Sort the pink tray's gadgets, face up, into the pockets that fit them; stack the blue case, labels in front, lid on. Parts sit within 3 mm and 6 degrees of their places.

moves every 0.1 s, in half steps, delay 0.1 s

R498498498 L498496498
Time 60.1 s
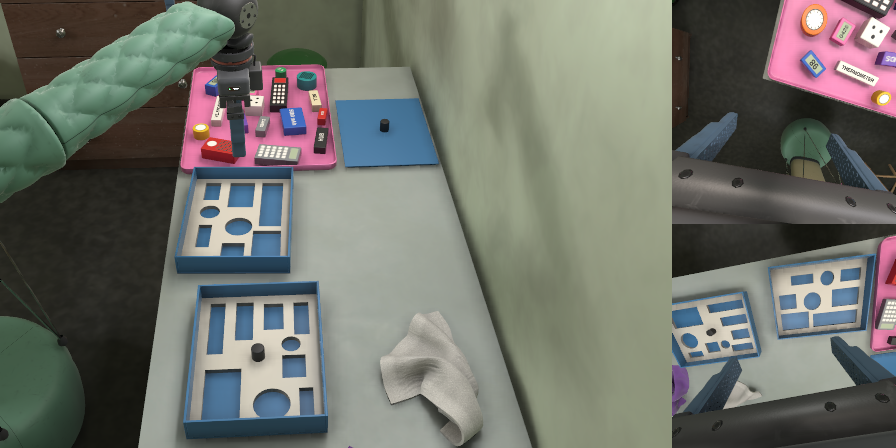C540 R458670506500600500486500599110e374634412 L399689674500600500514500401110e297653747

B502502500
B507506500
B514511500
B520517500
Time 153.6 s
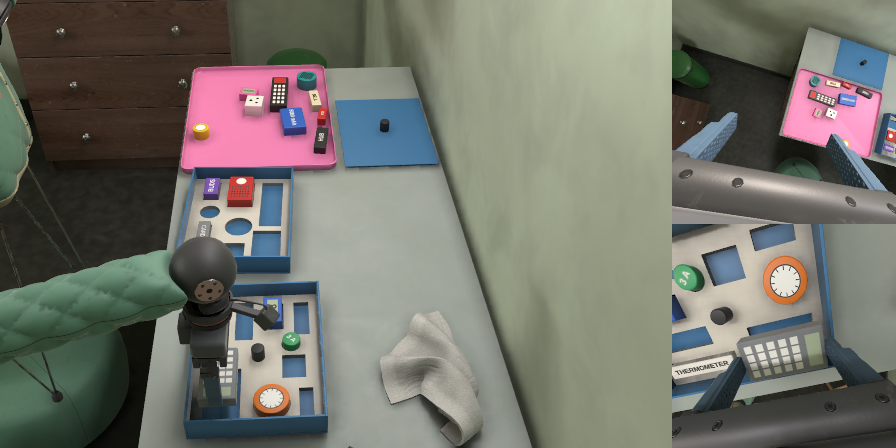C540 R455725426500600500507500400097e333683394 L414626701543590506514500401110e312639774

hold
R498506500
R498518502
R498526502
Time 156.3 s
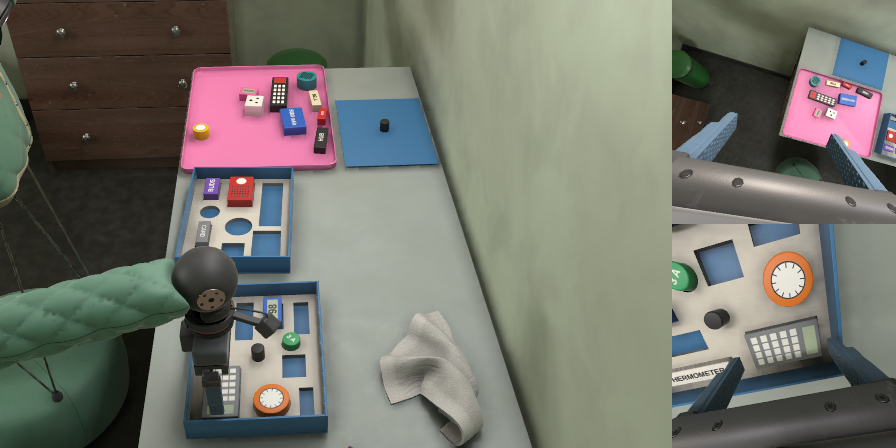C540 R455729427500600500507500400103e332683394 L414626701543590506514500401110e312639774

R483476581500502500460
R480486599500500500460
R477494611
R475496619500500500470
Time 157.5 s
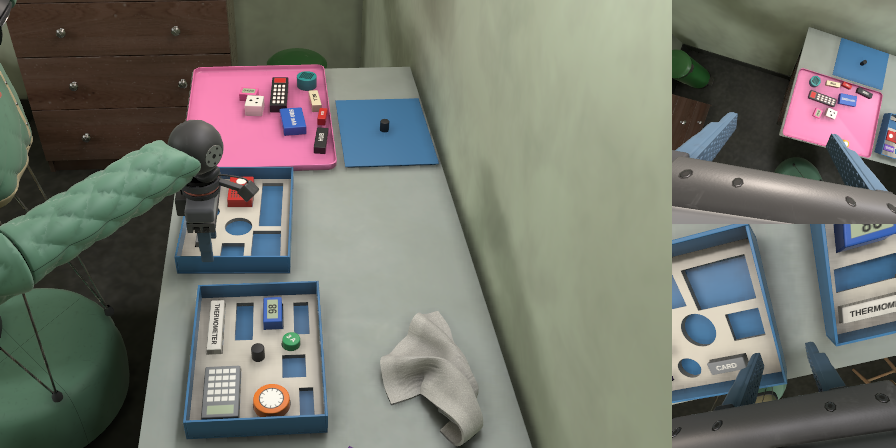C540 R441725499501600499505499400052e357670402 L414626701543590506514500401110e312639774

R475496623e594450556
R475496623502502500500e597456562
R475498623e599460570
R477496621e599460578
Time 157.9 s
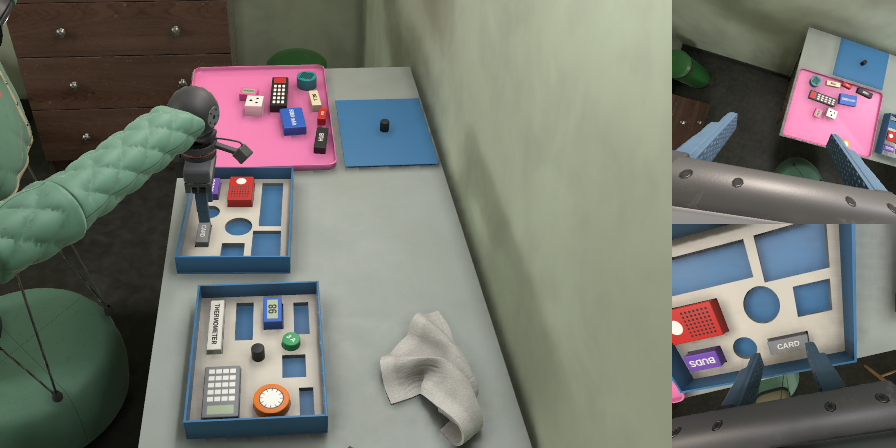C540 R436725526500600500504500400052e376660413 L414626701543590506514500401110e312639774

R475496621e600460588
R475498621e596464590
R475498619e592466598
R475498621500502500500
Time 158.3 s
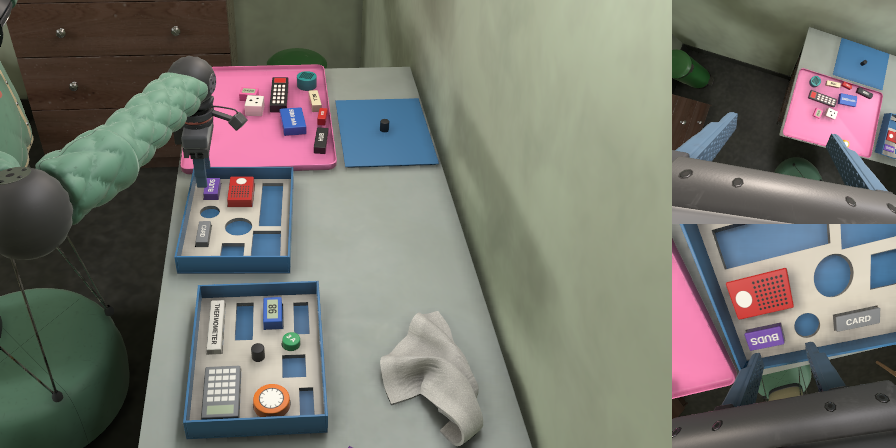C540 R431725553500600500504500400052e397651430 L414626701543590506514500401110e312639774

R477496619
R477496621e581478617
R477498619e573478619
R475498619e567484623
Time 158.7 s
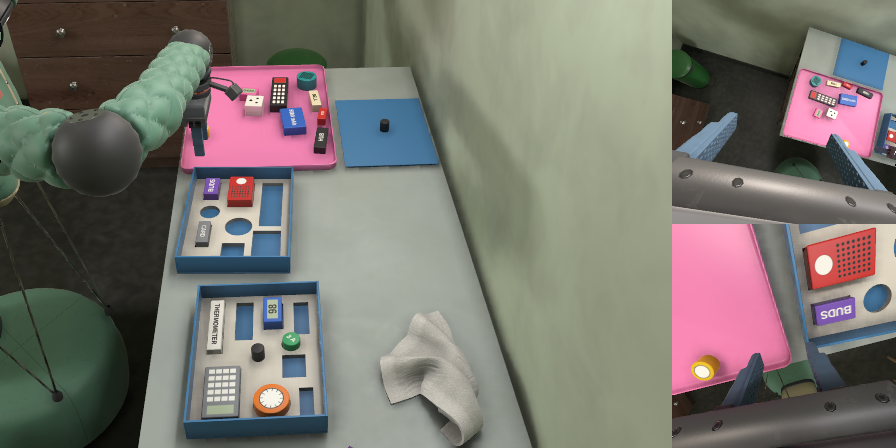C540 R426725580500600499503499400052e415644454 L414626702543590506514500401110e312639774

R477500609e555488616
R478502601
R484506585
R487512567502502500500
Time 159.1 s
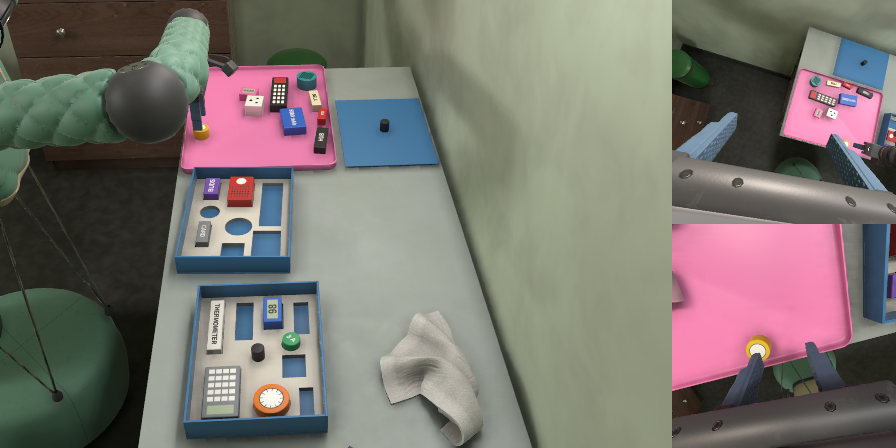C540 R422726604500600499503499400052e427640480 L414626702543590506514500401110e312639774

R492518540
R493518520502500500500
R496510506
hold
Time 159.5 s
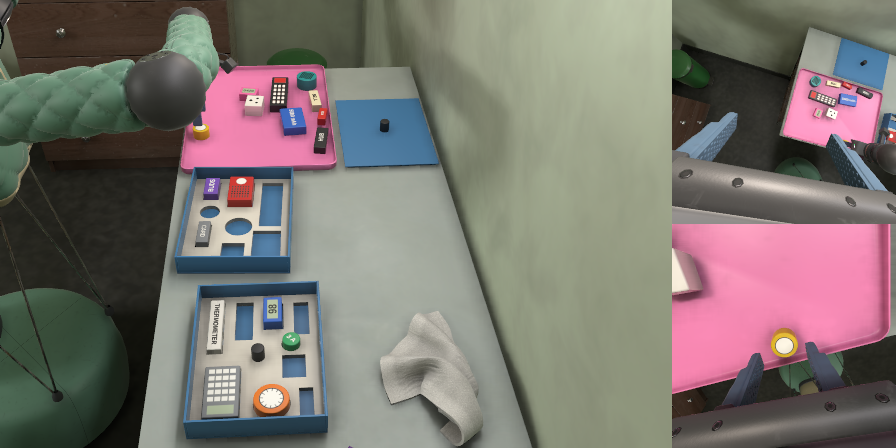C540 R420730613500600500503500400052e432642491 L414626702543590506514500401110e312639774

hold
hold
hold
hold
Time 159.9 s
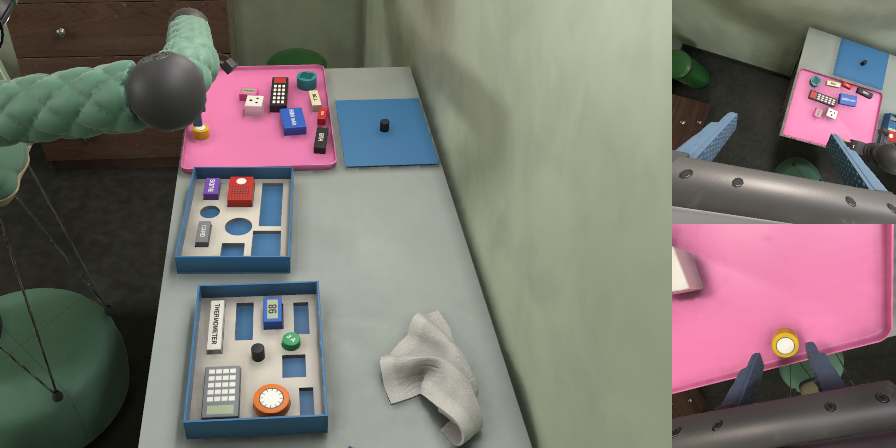C540 R420730613500600500503500400052e432642492 L413626702543590506514500401110e312639774

R500500494
hold
hold
hold
R498508498
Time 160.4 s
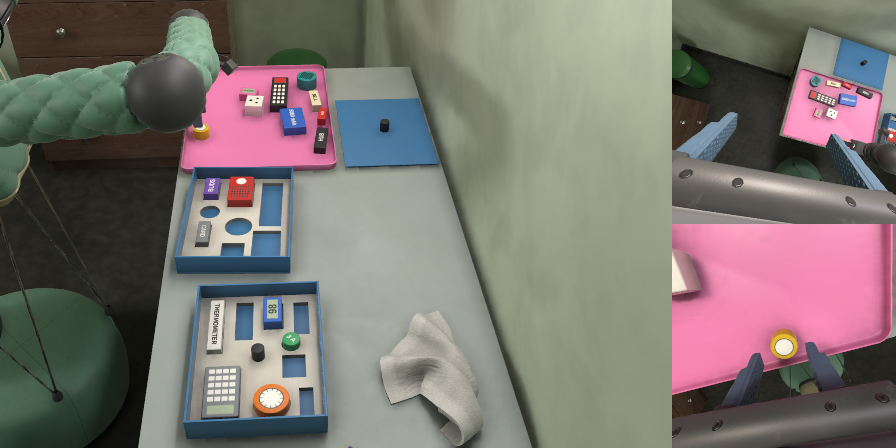C540 R420731612500600500503500400052e432642491 L414626702543590506514500401110e312639774

R498522498
R498530496e508516512
R498528496
R498520498
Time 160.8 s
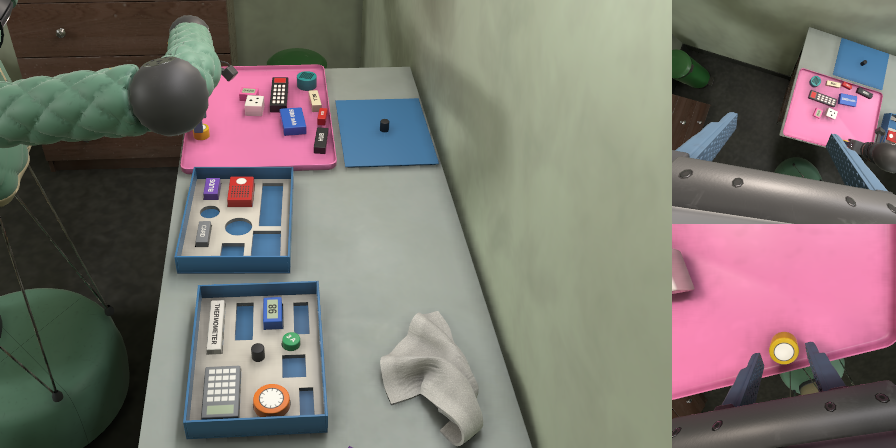C540 R420735612500600500503500400052e433644492 L414626702543590506514500401110e312639774

R498514498
hold
hold
R498496498500500500460
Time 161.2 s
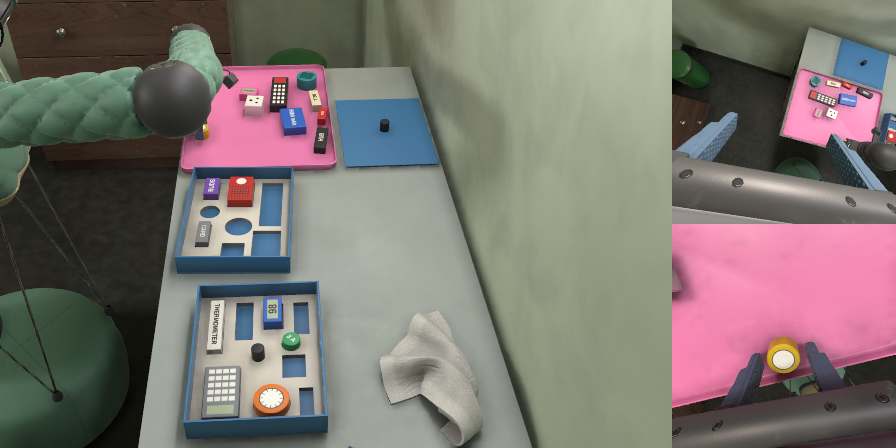C540 R420739612500600500503500400052e434646492 L414626702543590506514500401110e312639774

R498498498500500500460
R498498498500500500460
R498498498500500500490
R498498498500500500490
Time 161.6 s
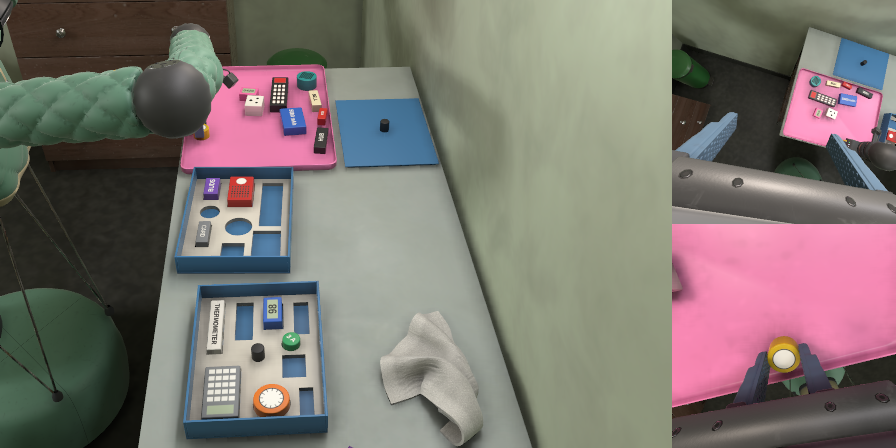C540 R420739612500600500503500400036e434646492 L414626702543590506514500401110e312639774

R498498498500500500490
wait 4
R498484498
R498470498
R498458498
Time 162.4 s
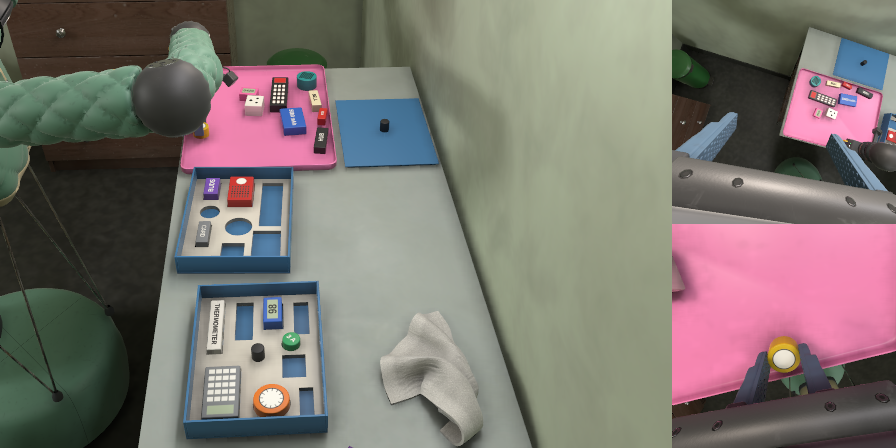C540 R420737612500600500503500400036e433645492 L414626702543590506514500401110e312639774

R500450494
R503448478
R506454456
R513466427e473496427
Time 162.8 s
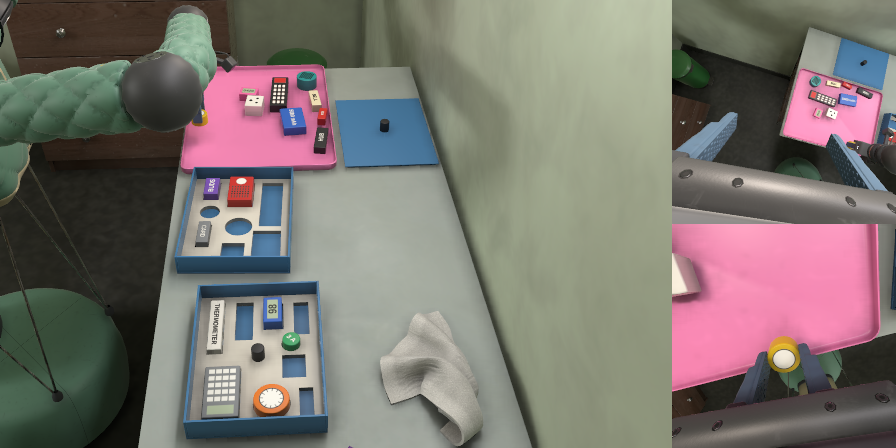C540 R421727609500600500503500400036e431641489 L413626702543590506514500401110e312639774

R518478405e464502407
R519490393e458512400
R521496389e454520398
R521496387e448526396
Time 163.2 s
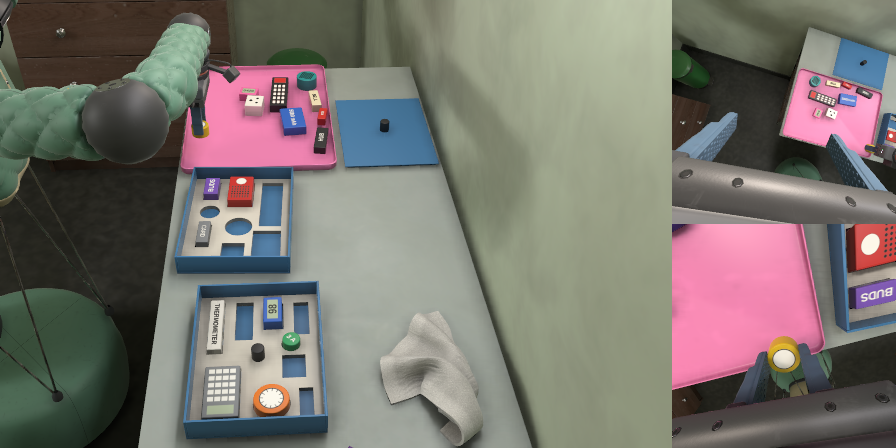C540 R425723588500600500503500400036e422641468 L414626701543590506514500401110e312639774

R521498387e442524398
R521498387
R521498389
R520500395
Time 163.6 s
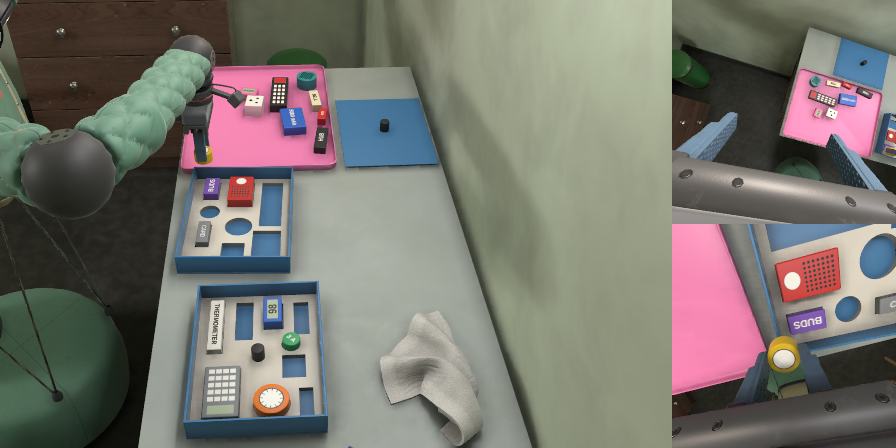C540 R430723564500600500503500400036e408646444 L413626702543590506514500401110e312639774

R518502405e443530432
R515506419e450522444
R511508437e462520460
R506512458e477516475
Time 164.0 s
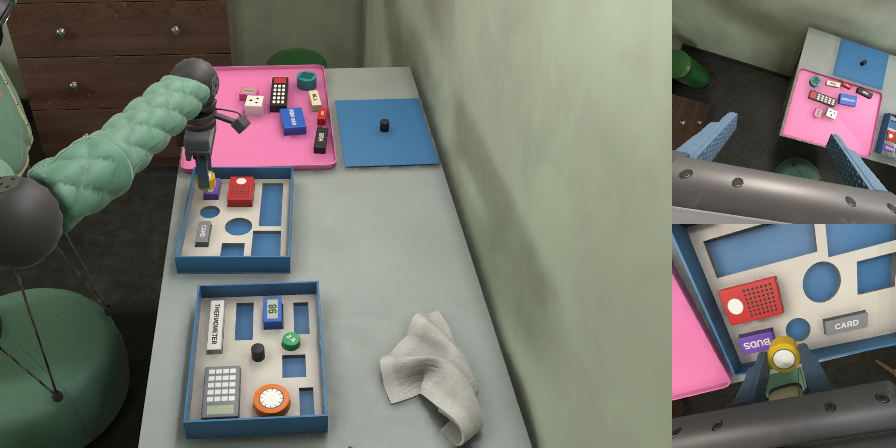C540 R434724544500600500503500400036e394652427 L413626701543590506514500401110e312639774

R503514476
R502506490
hold
hold
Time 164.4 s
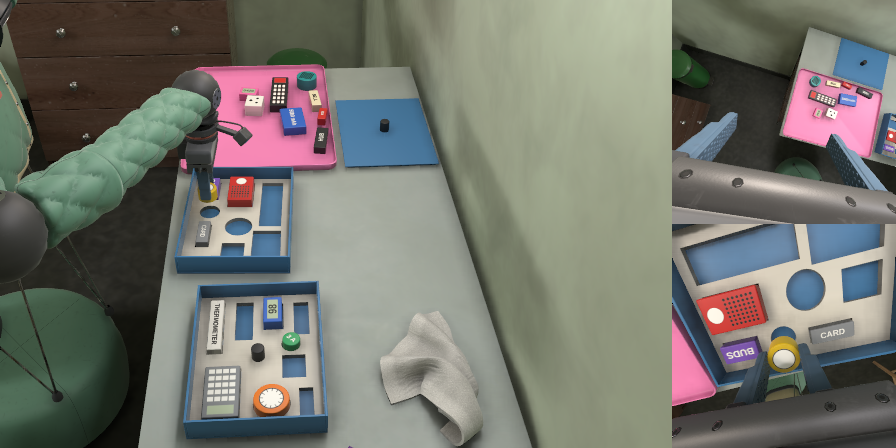C540 R435727540500600500503500400036e390655423 L414626701543590506514500401110e312639774

hold
hold
R498510500
R498522500
R498528498
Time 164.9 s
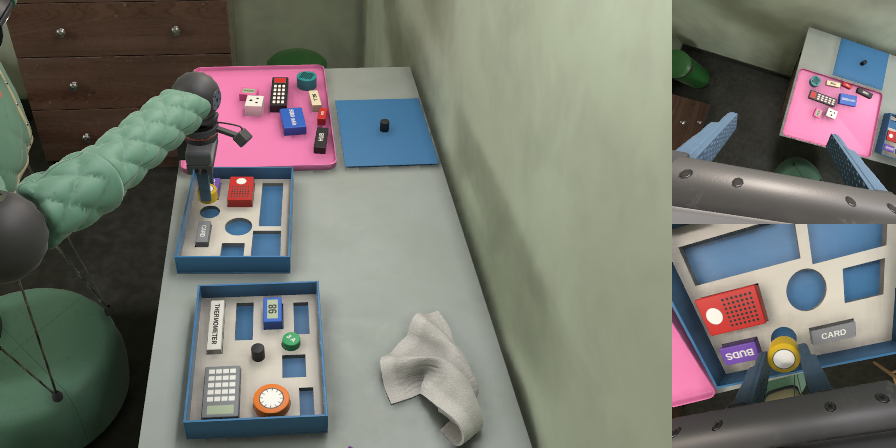C540 R435729540500600499503499400036e390655423 L413626701543590506514500401110e312639774

R498528498
R498524500
R498518500
R498516498
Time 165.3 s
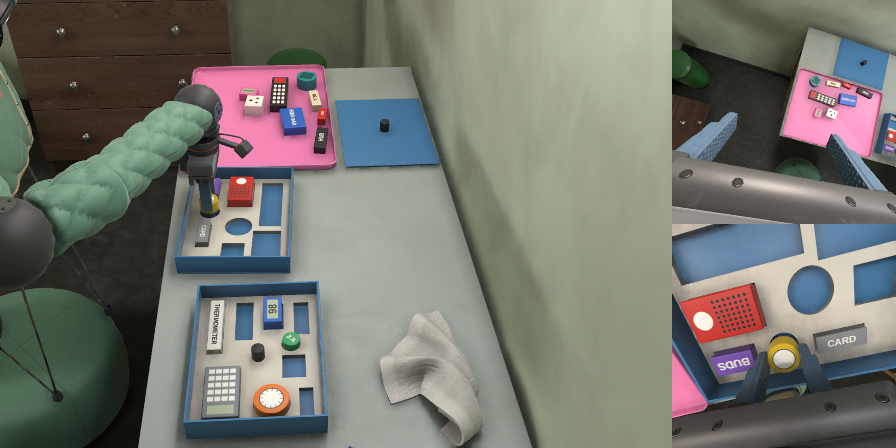C540 R435735540500600500503500400036e391658424 L414626701543590506514500401110e312639774

R498512498
R498512498
R498512498
R498506500
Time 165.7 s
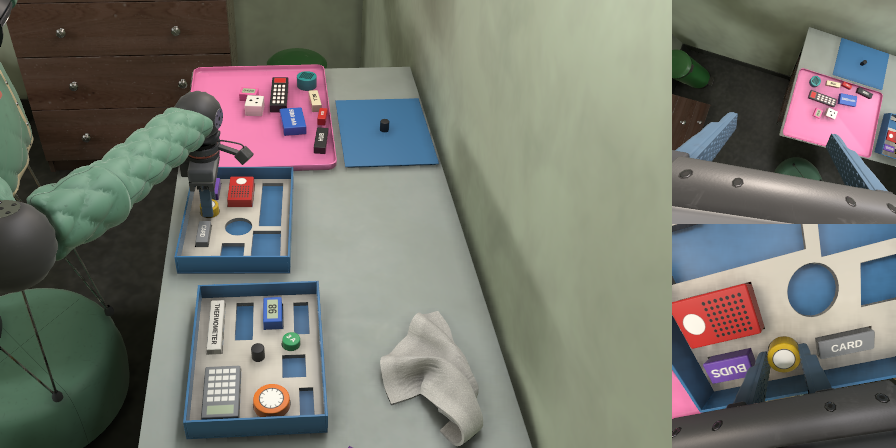C540 R435738540500600500503500400036e392660424 L414626701543590506514500401110e312639774

R498500500
hold
hold
R498500498502500500510
R498500498502500500507
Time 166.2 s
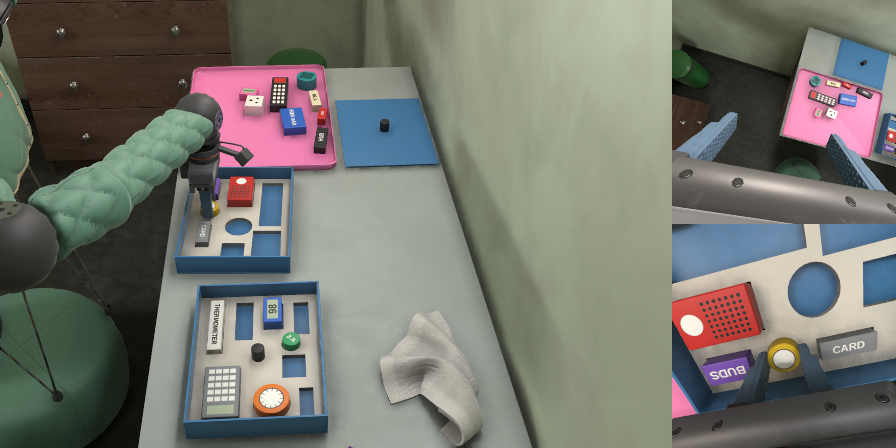C540 R435739540500600500503500400036e392660424 L414626701543590506514500401110e312639774

hold
hold
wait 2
R498486500e506488508
R498472500
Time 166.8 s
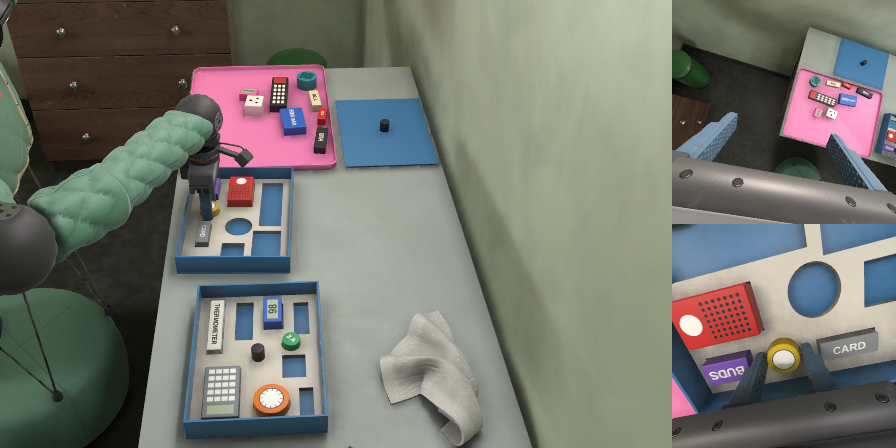C540 R435739540500600500503500400043e392660423 L414626701543590506514500401110e312639774

R498460498
R498458502
R501458522
R502460544500502500500
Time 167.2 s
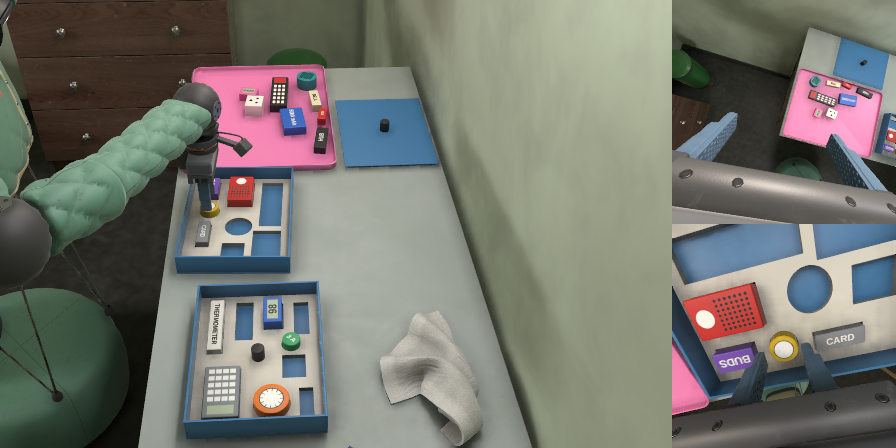C540 R435732540500600500503500400043e391657423 L413626701543590506514500401110e312639774

R505472572e561466566
R506482594500502500500e576464585
R507490610500504500500e584470601
R507496616e585480607
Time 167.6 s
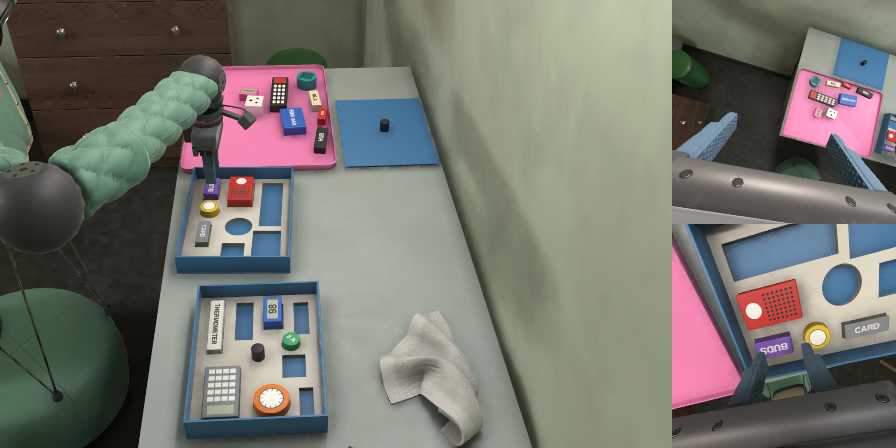C540 R436726555500600500501500400043e402650436 L414626701543590506514500401110e312639774

R507496618500502500500e581480615
R507496618500504500500e575484617
R507496616e565488613
R507498616502502498500e559492618
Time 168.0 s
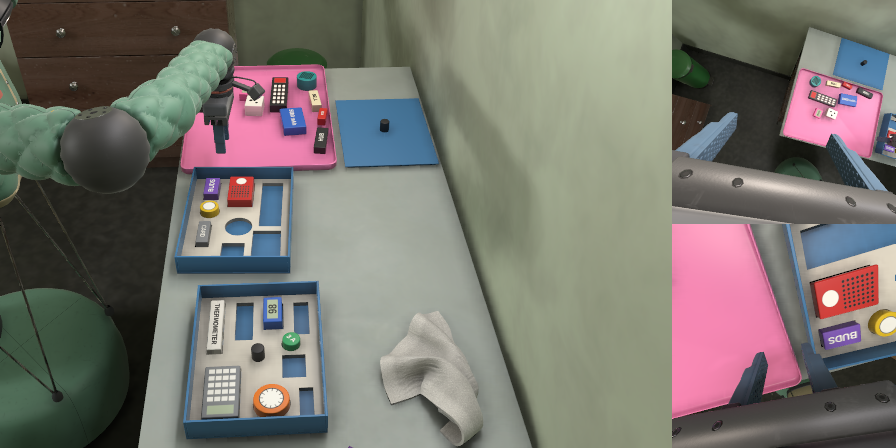C540 R438725582499600499498499400043e419644460 L414627702543590506514500401110e312639774

R507498618502502498500e553496618
R507498618502504500500e547500622
R507496618502504500500
R509496616
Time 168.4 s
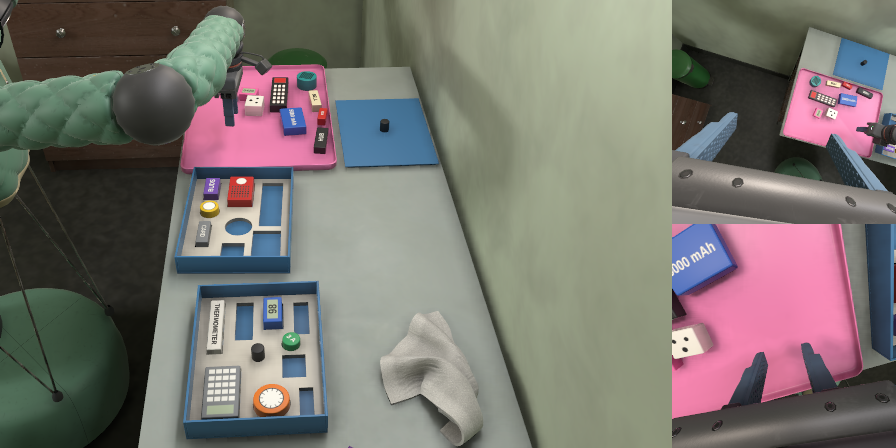C540 R440725608500600500496500400043e430642486 L414626702543590506514500401110e312639774

R509498618502502498500
R507498618502504498500
R506498606e517510615
R506502598500502500500e513512610
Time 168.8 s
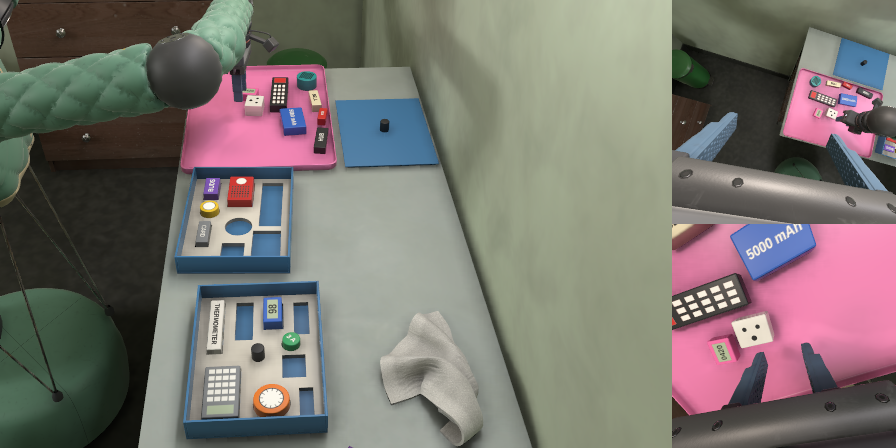C540 R442725635500600500494500400043e436643511 L414626702543590506514500401110e312639774

R505508580e508516592
R503514562502502498500e507524570
R502516538502502498500e506524548
R501514518
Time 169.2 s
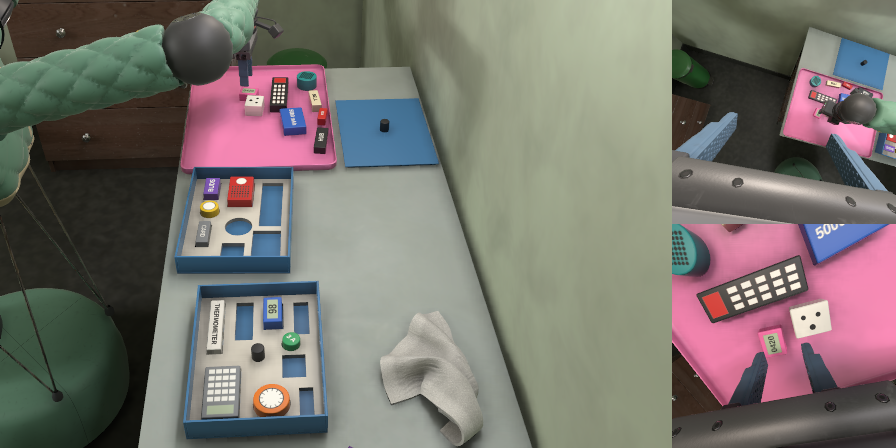C540 R444728654500600500492500400043e438644530 L414627702543590506514500401110e312639774

R500508506
hold
R498498498
hold
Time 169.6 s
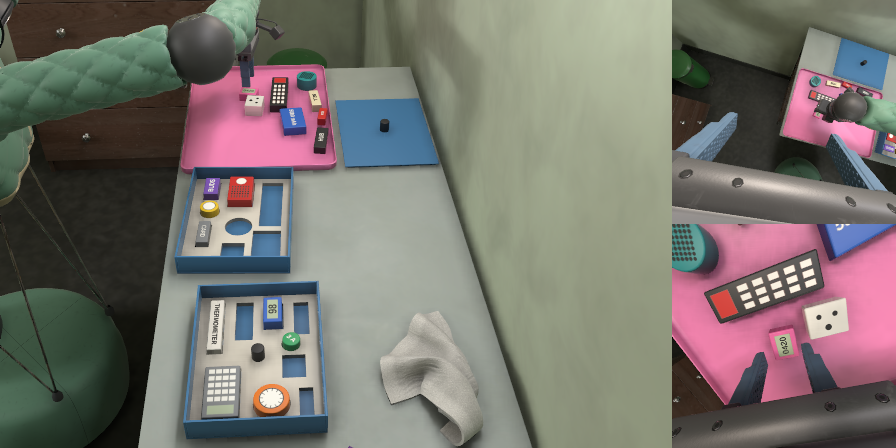C540 R444730657500600500492500400043e438646533 L414626701543590506514500401110e312638774

R498500498
R498508498500502500500
R498520498500504500500
R500528498
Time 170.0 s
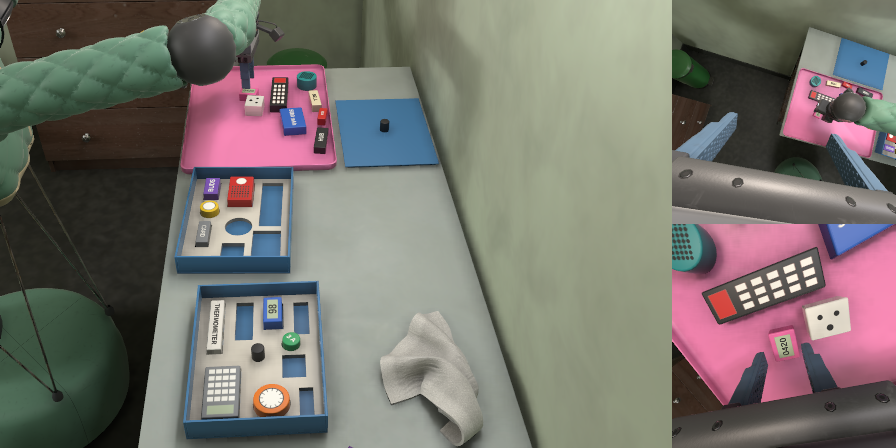C540 R444732657500600500491500400043e438646533 L413626702543590506514500401110e312639774

R500528496
R498520496
R498512498
hold
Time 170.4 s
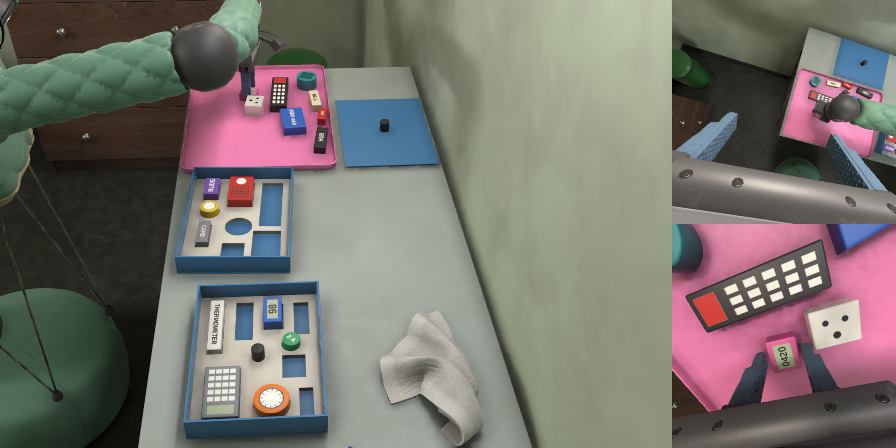C540 R444738656500600500490500400043e439649534 L414626702543590506514500401110e312639774

R498500498
R498498498502500500460
R498498498500500500460
R498496498500500500460
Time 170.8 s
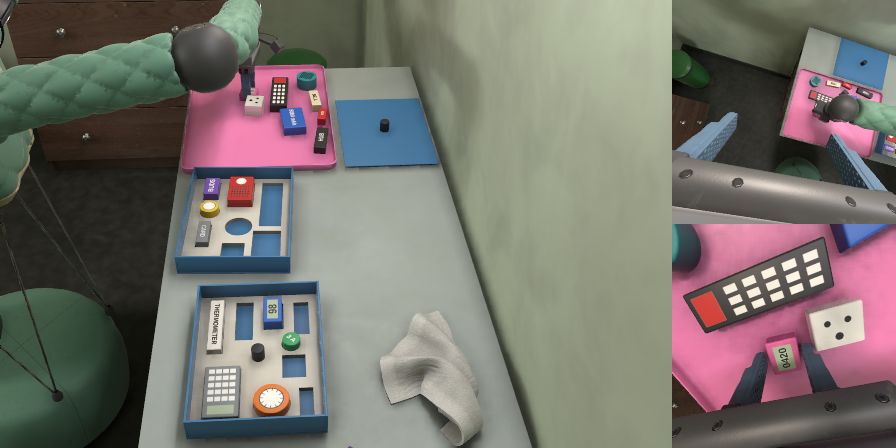C540 R444739657500600500490500400043e439650534 L413626702543590506514500401110e312639774

R498496498500500500463
hold
hold
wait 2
R498484498
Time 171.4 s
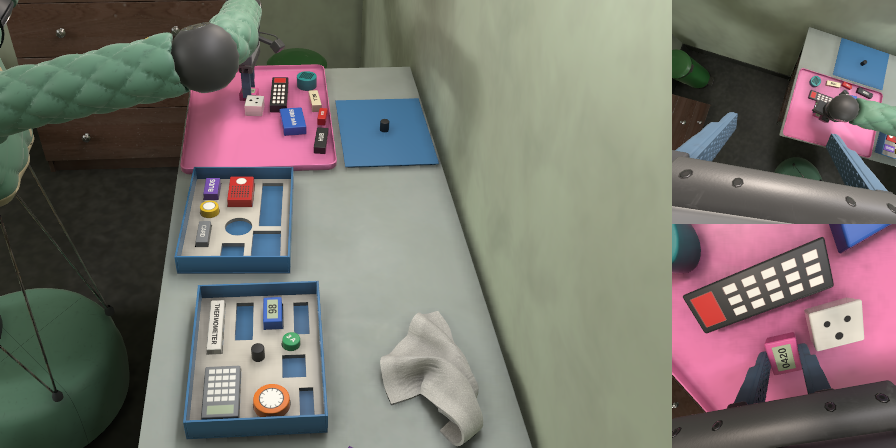C540 R444738656500600500490500400035e439650534 L414626702543590506514500401110e312639774

R498470498
R498456498
R498448494500502500500
R503448474500506500500
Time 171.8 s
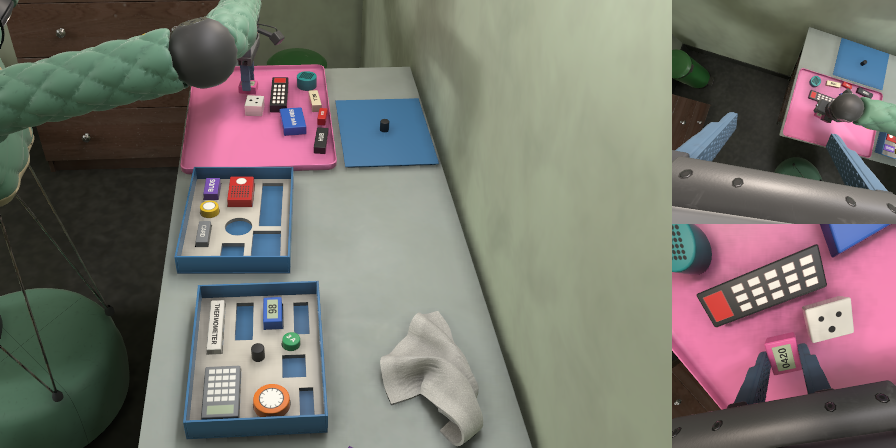C540 R444732656500600500490500400035e439648533 L414626702543590506514500401110e312639774

R508454450500512500500
R515466419500516500500
R516480397500520500500e492488414
R519490381500522500500e488490398
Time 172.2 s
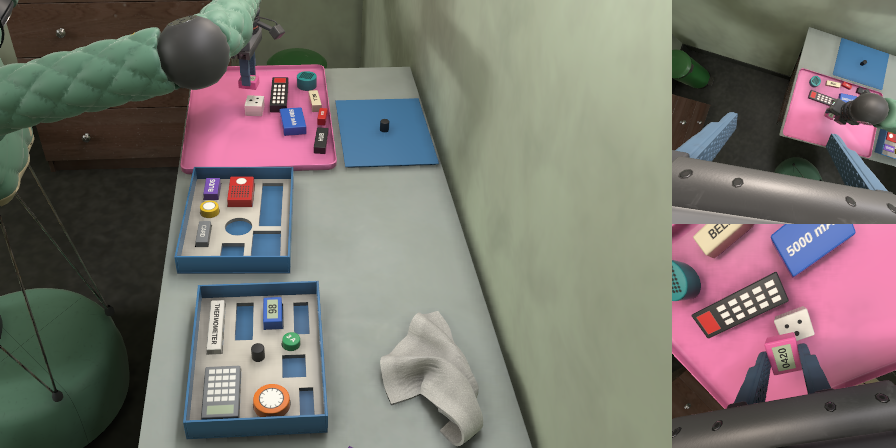C540 R446724644500600500480500402035e437642522 L414626702543590506514500401110e313638774

R521494377500522500500
R521496377500522500500
R519498379500522502500
R521498377498522502500
